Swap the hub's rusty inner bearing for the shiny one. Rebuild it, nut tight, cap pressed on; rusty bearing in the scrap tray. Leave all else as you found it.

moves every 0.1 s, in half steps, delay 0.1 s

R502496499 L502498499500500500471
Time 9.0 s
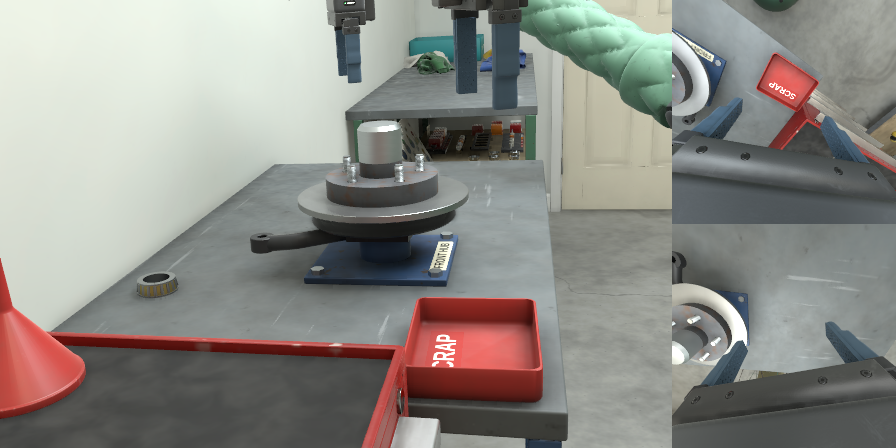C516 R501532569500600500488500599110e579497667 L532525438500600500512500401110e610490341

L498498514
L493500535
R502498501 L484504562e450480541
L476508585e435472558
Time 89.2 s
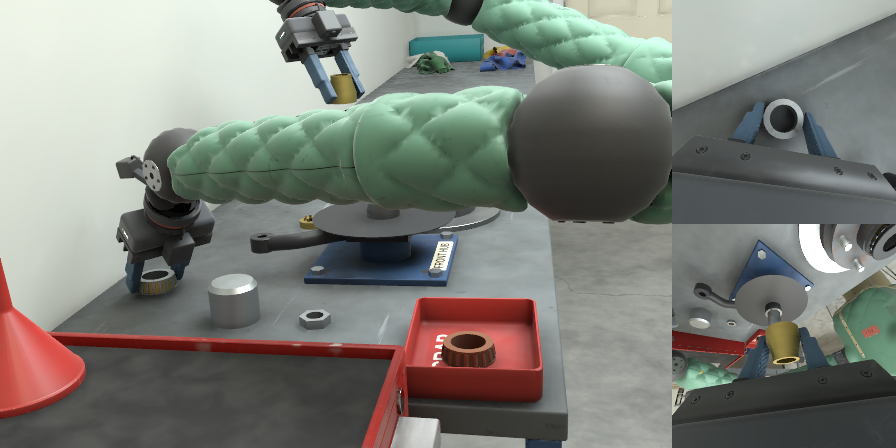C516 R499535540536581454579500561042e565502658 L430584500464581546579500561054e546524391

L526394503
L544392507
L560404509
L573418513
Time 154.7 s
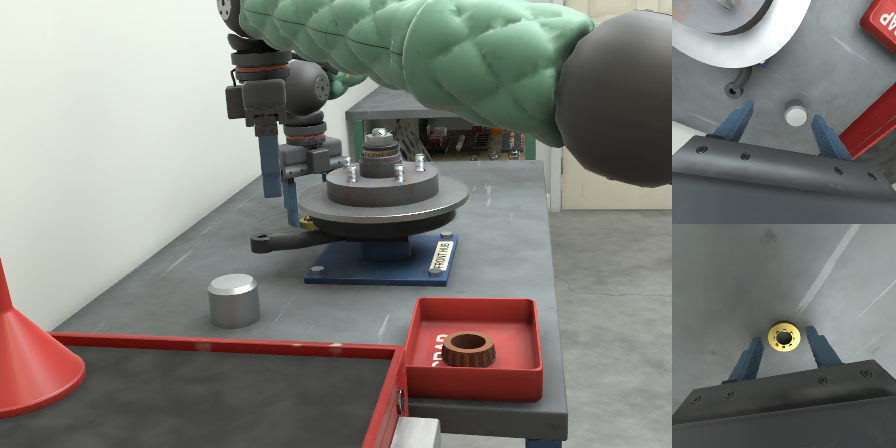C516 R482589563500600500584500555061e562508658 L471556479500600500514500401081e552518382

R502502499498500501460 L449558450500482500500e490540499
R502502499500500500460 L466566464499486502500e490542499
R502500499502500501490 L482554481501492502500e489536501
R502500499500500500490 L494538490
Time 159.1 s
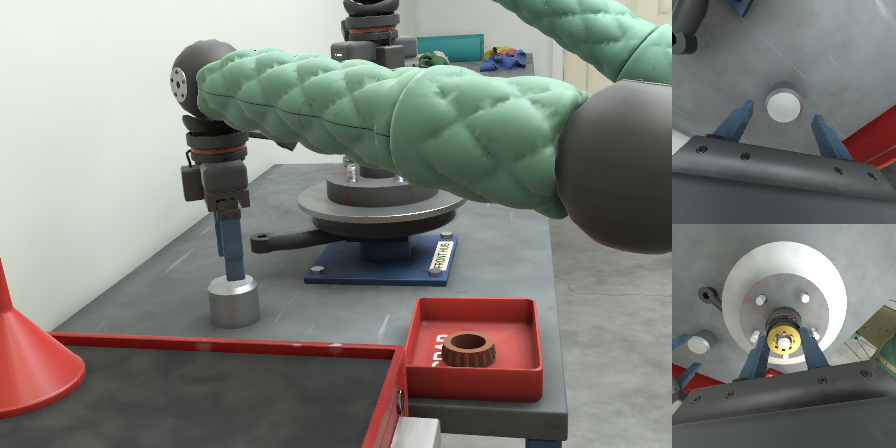C516 R509547514500600500584500555042e558478630 L462574470500600501524501403081e551527379

hold
hold
R502500501
hold
hold
R502498499
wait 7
R502498499500500500518 L500516500498500499500
R502494499500500500540 L500536500
R502474501502500501540 L501548498
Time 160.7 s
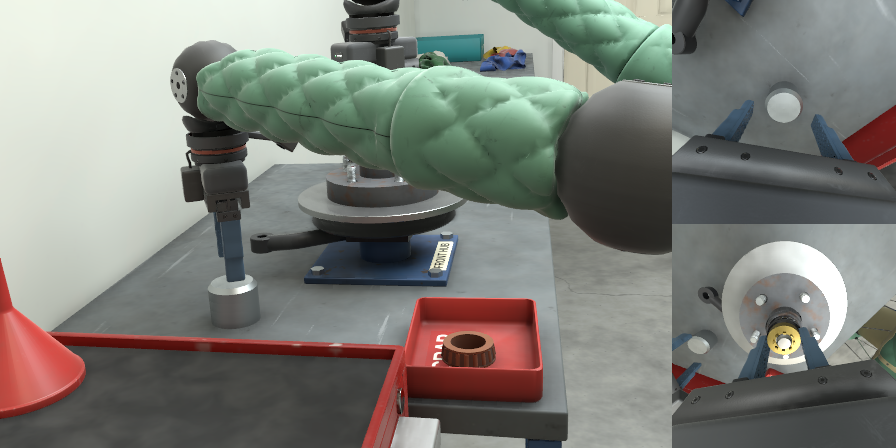C516 R510547514500600500584500555050e558478630 L462576470500600500524500403081e550529380

R505454503502500501540 L503546497
R514452516500500500528 L504536499
R526462536e520500528 L504524501
R540476562e532508552 L502514501
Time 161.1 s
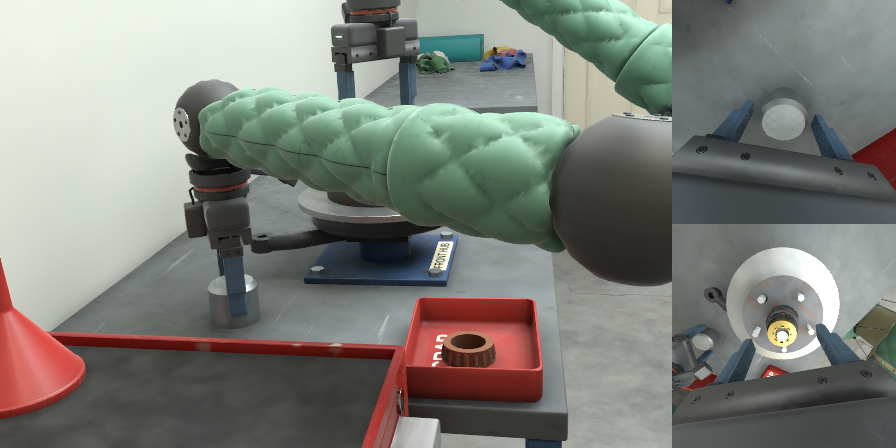C516 R511539516500600500584500554107e563476634 L462586470500600500525500403081e550533379

R553486582e541520573 L502508501500500500460
R555494591e545530580 L502504501500500500460
R556494593e549536581 L502504501500500500460
R557494589e550540577 L502502499500500500460
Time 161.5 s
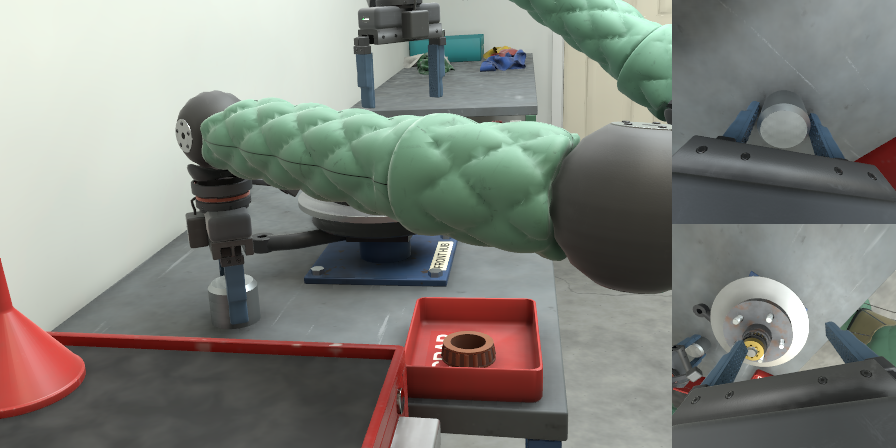C516 R522537534500600500584500555110e575481652 L462588470500600500525500403059e550534379

R557492589e553544576 L502502499500500500490
R554494580e548544568 L502502499500500500490
R546496570e541542556 L502502499500500500490
R533506548
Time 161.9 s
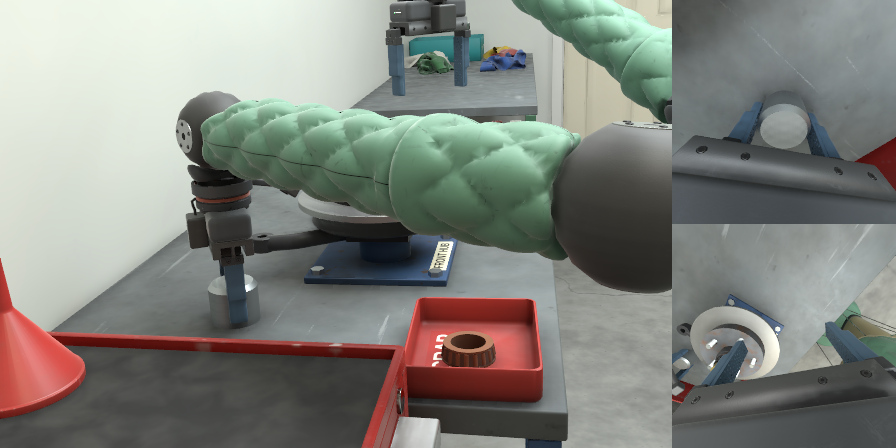C516 R534536553500600499584500555110e588491669 L462588470500600500525500403059e550534379

R519514523
R508514508
R504508501
R502502499
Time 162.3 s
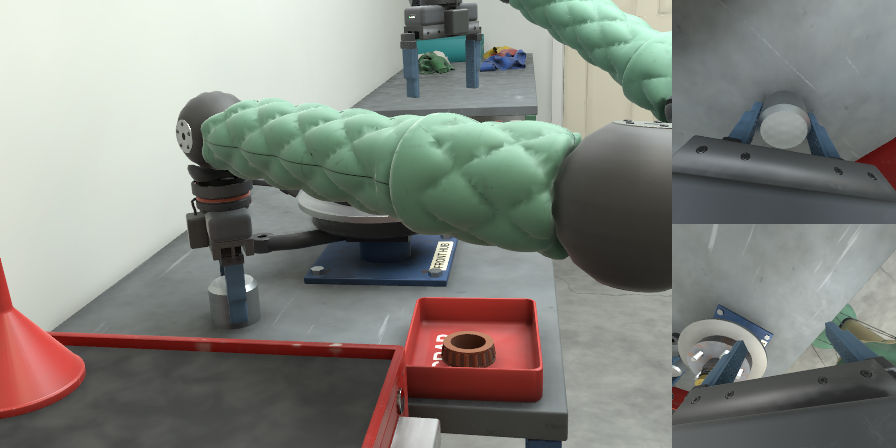C516 R537539559500600500584500555110e590494672 L462588470500600500525500403059e550534379

hold
R502498499
hold
L502498501
L502478501
L504452501
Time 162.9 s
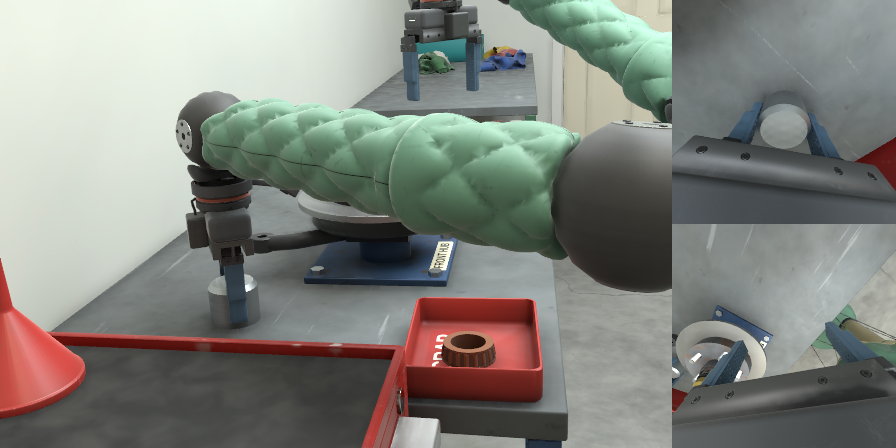C516 R537539559501600500584500555110e590494673 L462588470500600500525500403059e550533379

L508422502
L513404505
L519394513e499454520
L526398521e498452524
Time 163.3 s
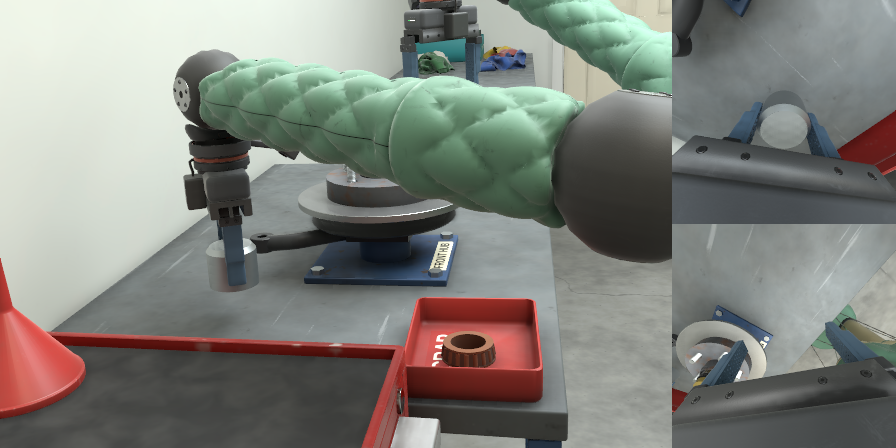C516 R537539559500600500584500555110e591494673 L463571472500600500524500403059e551524381

L534408529e498460524
L544414538e498464524
L554424547e498466524
L562434555
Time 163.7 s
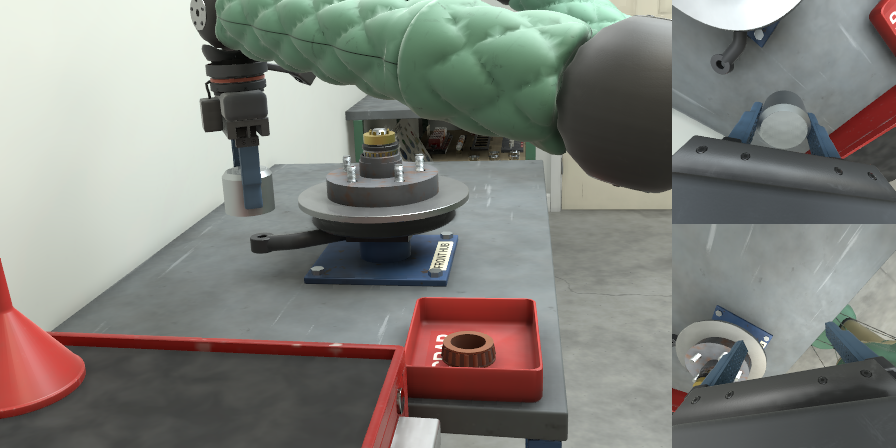C516 R537539559501600500584500555110e590494673 L471551479500600500525500403059e552514384

L569446559
L575458563
L574468565
L576470567e491478533
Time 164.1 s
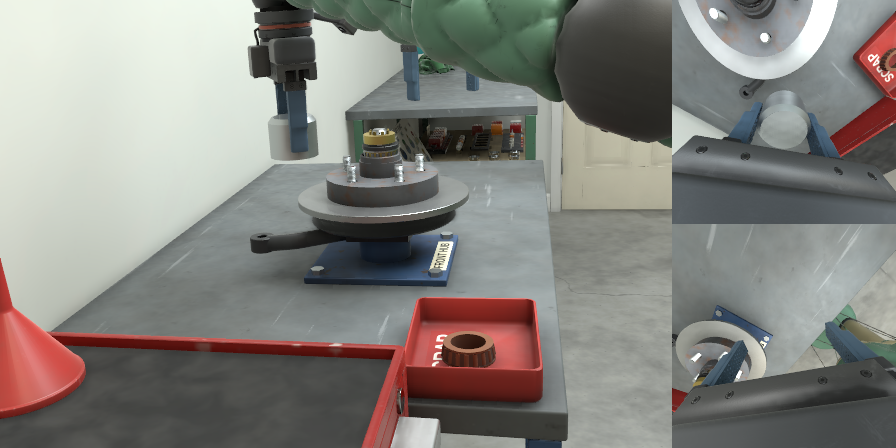C516 R537539559501600500584500555110e590494672 L486541493500600499525499403059e552508388

L574472567e493476533
L576472565
L567478559
L557482550
